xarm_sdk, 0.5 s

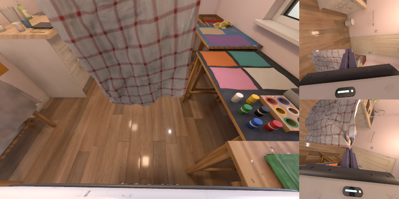R 460 -92 1397, 76 31 -57, 55 18 82, 2. L 459 269 1397, 82 1 -57, 57 0 82, 2. Base. Camera 145 1 1304, 64 1 -77, 1 -100 0
right.set_servo_cartesian([460.3, -91.7, 1396.7, 125.1, -1.9, 111.0])
right.set_gripper_position(14)
left.set_servo_cartesian([459.2, 269.0, 1396.7, 125.0, -0.1, 90.5])
left.set_gripper_position(13)
base.move(0.0, 0.0, 0.0)

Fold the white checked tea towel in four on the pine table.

right.set_servo_cartesian([461.5, -91.7, 1396.3, 125.2, -1.8, 111.0])
right.set_gripper_position(0)
left.set_servo_cartesian([460.4, 269.2, 1396.1, 125.1, 0.0, 90.5])
left.set_gripper_position(32)
base.move(-62.0, 0.0, 0.0)
